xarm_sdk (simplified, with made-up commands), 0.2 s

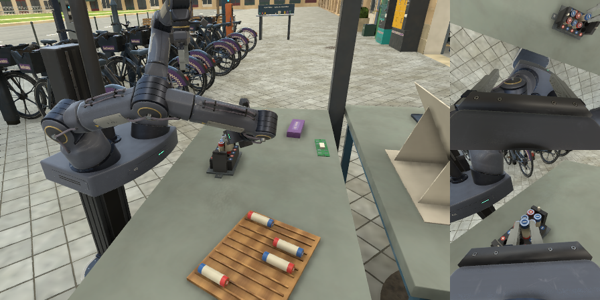R 455 115 106, -75 43 -50, 50 87 0, 19. L 200 241 323, 0 -1 -100, 48 -88 1, 110. Base. Camera 895 -699 529, -44 78 -45, 88 47 -4
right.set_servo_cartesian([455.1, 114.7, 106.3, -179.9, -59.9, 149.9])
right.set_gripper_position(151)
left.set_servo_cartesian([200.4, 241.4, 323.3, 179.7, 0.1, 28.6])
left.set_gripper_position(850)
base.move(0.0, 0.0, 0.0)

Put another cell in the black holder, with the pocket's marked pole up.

right.set_servo_cartesian([455.3, 114.3, 100.5, -180.1, -59.8, 150.2])
right.set_gripper_position(4)
left.set_servo_cartesian([200.6, 241.6, 323.2, 179.7, 0.1, 28.6])
